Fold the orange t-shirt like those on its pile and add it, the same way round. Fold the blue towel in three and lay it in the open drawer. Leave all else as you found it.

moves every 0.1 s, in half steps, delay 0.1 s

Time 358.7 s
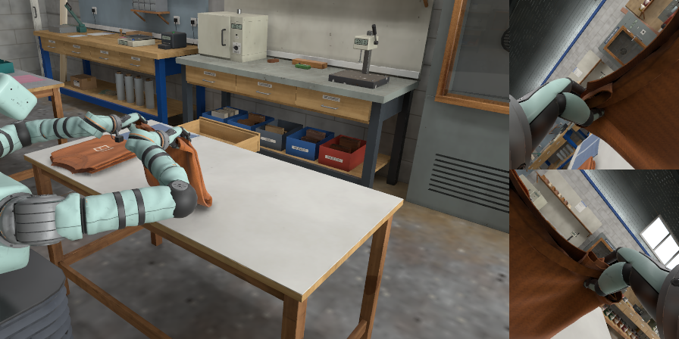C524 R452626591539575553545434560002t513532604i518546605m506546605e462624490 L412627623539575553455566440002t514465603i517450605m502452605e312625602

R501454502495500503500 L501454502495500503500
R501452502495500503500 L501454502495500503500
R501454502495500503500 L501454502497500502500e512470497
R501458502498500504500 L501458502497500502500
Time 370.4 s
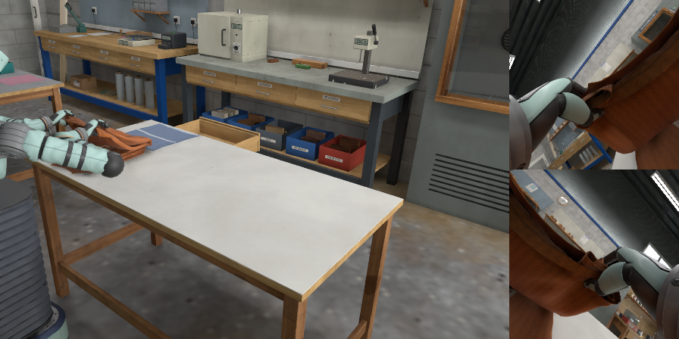C524 R351654693544555571529416546002t514532604i518547605m506546605e384653605 L307654722545554571471584454001t514465603i517450605m502452605e214655714

R484528477 L484528477502498499500e493522488
R487524482502500499500 L488524479
R490516487 L491516484
R494510490i498476487 L493510492
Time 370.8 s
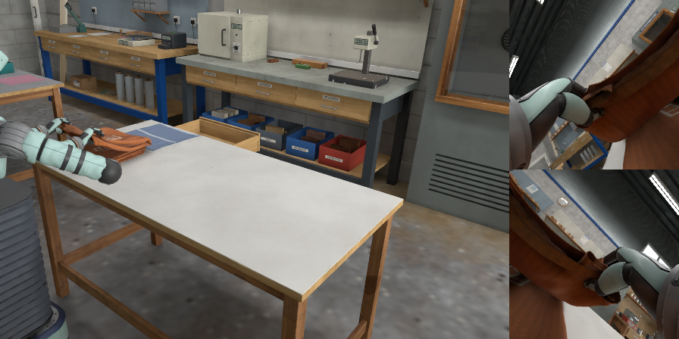C524 R348661688544553572528415545002t514532604i518547605m506546605e382658602 L304661717545553572472585455001t514465603i517450605m502452605e213660711

L497504495
hold
hold
hold
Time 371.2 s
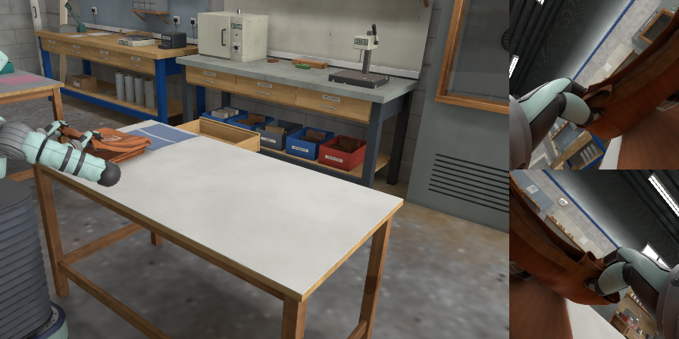C524 R347663687545553572528415545002t514532604i518546605m506546605e382660601 L304663716545553572472585455001t514465603i517450605m502452605e212661711

hold
L497496499
hold
hold
L499496498502500499500
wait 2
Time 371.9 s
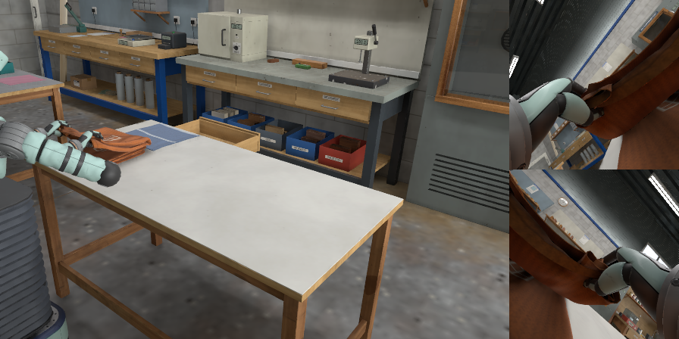C524 R347663687545553572528415545002t514532604i518546605m506546605e382660601 L304663716545553572472585455001t514465603i517450605m502452605e212661711

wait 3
R497500495 L497500495
R495504491501500497500 L495506491
R490510487502500496500 L493510488502500496500
R488516484503500498500 L491514484
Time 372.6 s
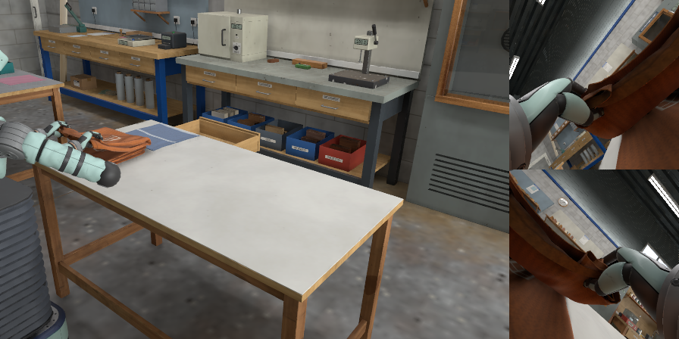C524 R347664686545553572528415545002t514532604i518547605m506546605e381660600 L303664715545553572472585455001t514465603i517450605m502452605e212662710

R489518481503500498500 L490518483503500498500
R489520481503500498500 L490520483505500497500
R490518483503500498500 L490518483
R490518483503500498500e497508495 L491518484503500498500e498506497
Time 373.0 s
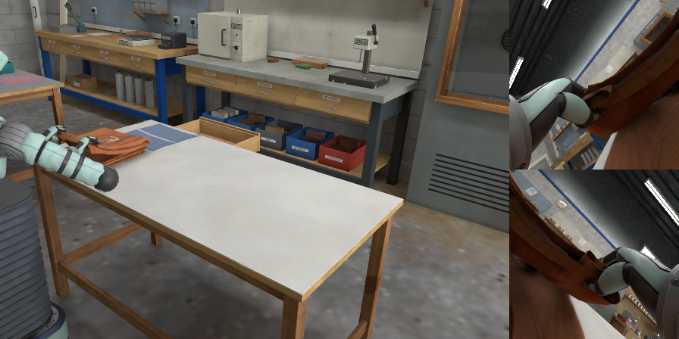C524 R344668683546550573526414543002t514532604i518547605m506546605e380664598 L302668712546550573474587458001t514465603i517450605m502452605e211666708

R491516484503500498500 L492516486
R493514488503500498500 L491512489503500498500
R491512489 L491514489
R491512489502500499500 L493512488502500499500
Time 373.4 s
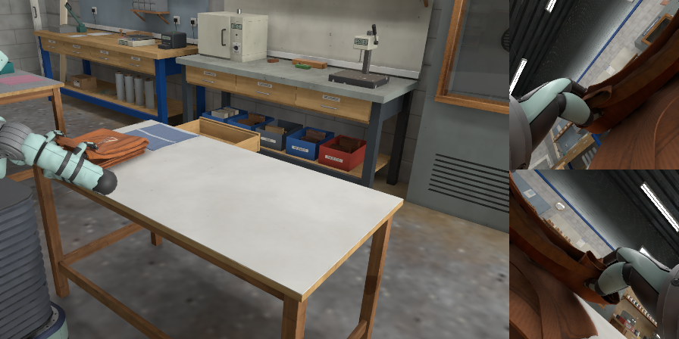C524 R343672680546548575525412540002t514532604i518547605m506546605e379666596 L300672709547548575475588460001t514465603i517450605m502452605e210668706

R494512490502500499500 L493512488502500499500
R495510491503500498500 L494510490503500498500
R496506493 L496506493
R497504495 L495504496
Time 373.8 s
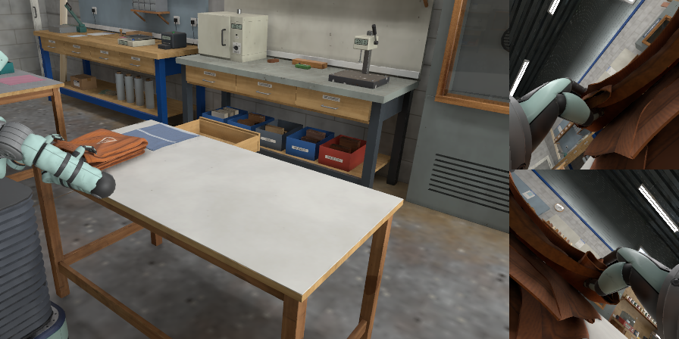C524 R342675678547546576524411539002t514532604i518547605m506546605e378668595 L299675707547546575476589461001t514465603i517450605m502452605e209670705

hold
hold
hold
R497496495 L498498497
R496498493 L497498495
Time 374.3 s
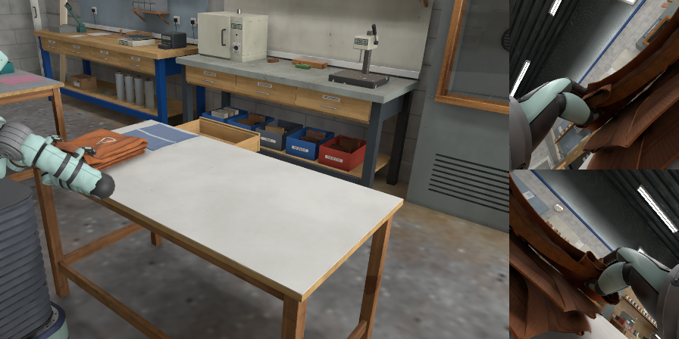C524 R341676678547546576524411539002t514532604i518547605m506546605e377669595 L298676707547545575476589462001t514465603i517450605m502452605e209670704

R496498493 L496498493
R496498493t504534480 L496498493t503469482i499526487
Rt503527487i498482491m498490495 Lt502476488i499520491m502510496
Rt500510496i499494497m498497498 L498496497t500493498i500508497m502503499
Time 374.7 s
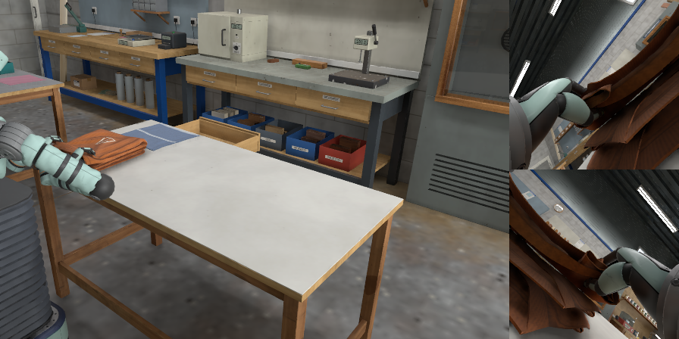C524 R341677676547545576524411538002t514532604i518547605m506546605e377669594 L298677706547545575476589462001t514465603i517450606m502452605e208671704

R497496499t499497500i499503500m498504500 Lt498505501i499500499m502498500
Rt499496501i499504500m500505500 L499496498t497507501i498498499
R499496498t499496501i500504500m500504500 Lt497506501
Rt499496500i500504500m500504500 Lt498506501i500498500m500498500
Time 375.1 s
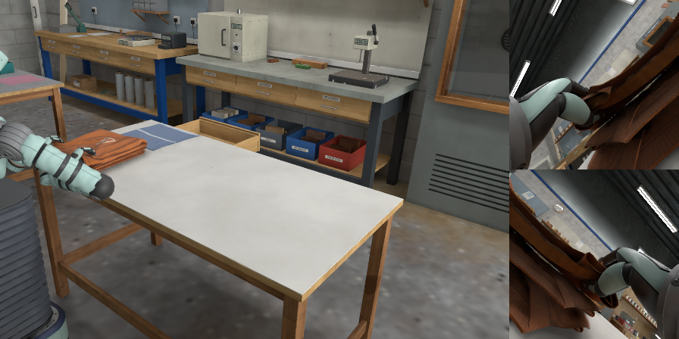C524 R341677676547546576524411539008t513529604i518549605m503550605e377669594 L298676706547545575476589461008t514470604i518450605m504449605e208671704

R499494498t500496500 L500496500t499506500i500497500m500497500
Rt500498500 L500494500
Rt500497500i500503500m500503500 Li500496501m500496500
R500494500 L499494498t501501500i500497500
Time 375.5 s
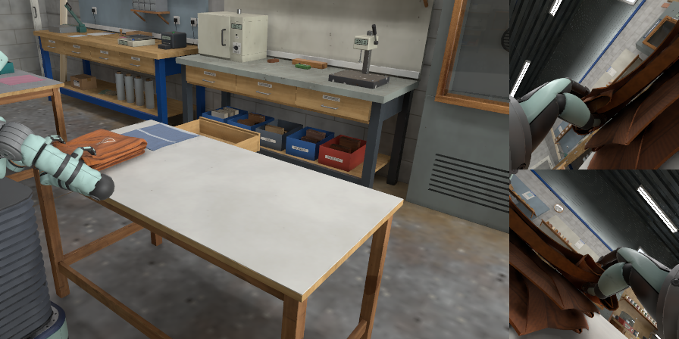C524 R341676676547546576524411539016t512525605i518553605m503554605e377669594 L298676706547545575476589462017t512477605i518447605m504447605e209671704

Rt500495500i500505500m500504500 Lt501502500i500496500m500496500
Rt500498500i500502500m500502500 L499494498
R499496498t500495500i500505500m500505500 Lt500504500i500495500m500495500
R499494498
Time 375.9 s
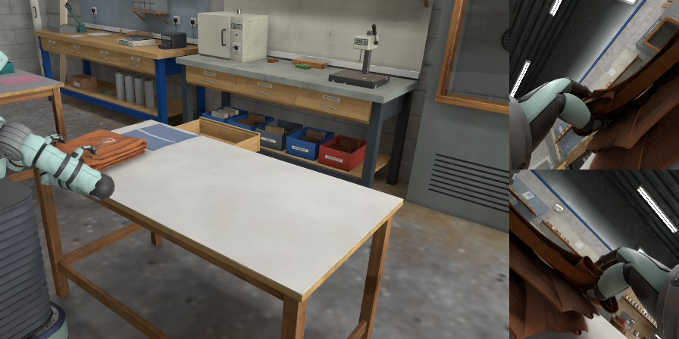C524 R341676677547546576524411539023t512521605i518557605m503557605e377669594 L298676706547545575476589461024t513479605i518443605m504443605e209671704

Lt500503500
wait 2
Rt501497500i500502500m500502500 Lt500503500i500498500m500498500
Rt501496500i500503500m500503500 Lt500505500i500497500
Rt501495500 Li500498500m500498500
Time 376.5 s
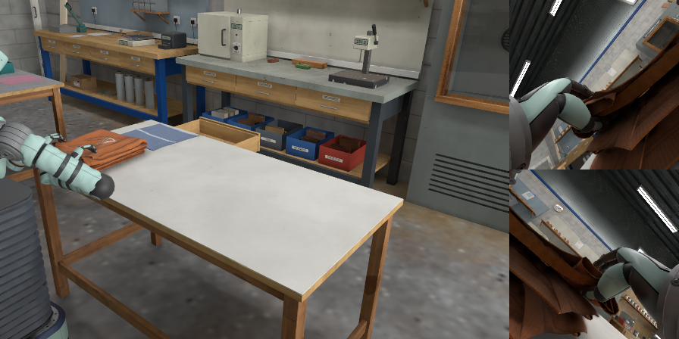C524 R341675677547546576524411539031t512518604i518561605m503561605e377669594 L298675706547545575476589462031t513482604i518439605m504438605e209671704

Rt500495500 Lt500505500
hold
Rt500496500 Lt500505500
Rt500496500
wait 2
B497500500
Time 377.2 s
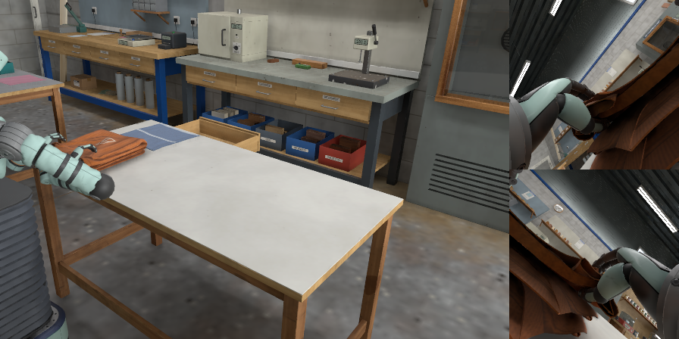C524 R341675676547546576524411539036t513515604i518564605m503564605e377669594 L298675706547545575476589462036t513485604i518437605m504437605e209671704

Lt500504501 B486500500
L496496498 B471500500
Rt499494501 L492492491t500506501 B459500500
Lt500507501 B454500500
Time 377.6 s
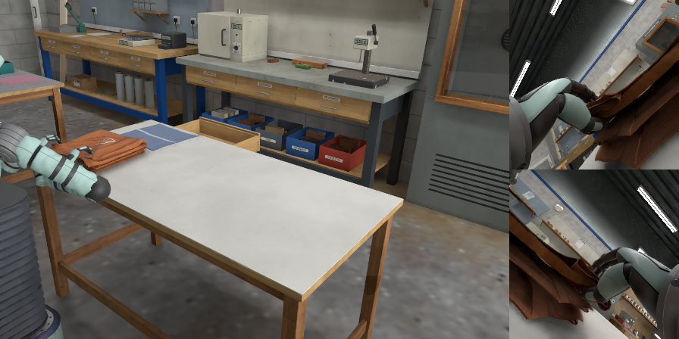C524 R337676670547546575524411539035t513517604i518564605m503564605e374669589 L294676699547546575476589461034t513483604i518437605m504437605e205671699

B457500500
Rt500501500 Lt500499500 B468500500
Rt500503500 Lt500497499 B484500500
hold
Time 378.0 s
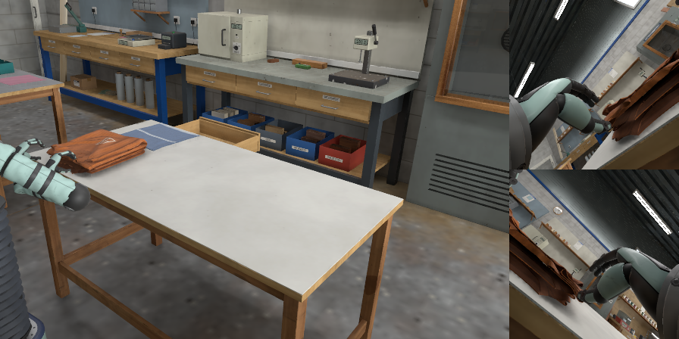C524 R327675654547545576524411538039t512512605i518564605m503564605e365669574 L284675684548545576476589462039t513488605i518437605m504437605e196670684

Lt500498500
Lt500499500
hold
hold
